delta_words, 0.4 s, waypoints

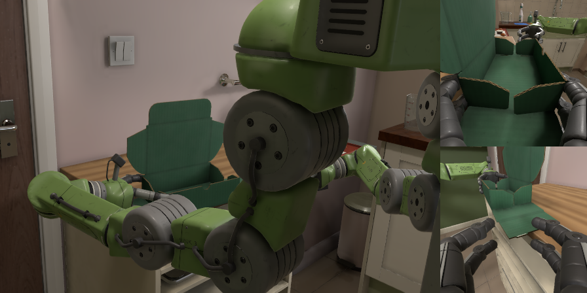R 180 432 1132, -95 18 -24, -25 0 97, 51, tips 19 -34 146, 18 34 146, -18 34 147, -18 -34 147. L -120 422 977, 77 22 60, 62 0 -79, 122, tips 18 67 147, 18 -71 144, -18 -73 144, -18 67 146. Base. Camera 1327, 1 29 96, 100 -5 0

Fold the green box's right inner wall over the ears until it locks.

R right 4 down 47 near 18 ccw 1 close 2t500501500i500501500m500499500r500501500 L right 1 tipaway 0 close 14t500479503i501531504m501533505r501464503 B500500500
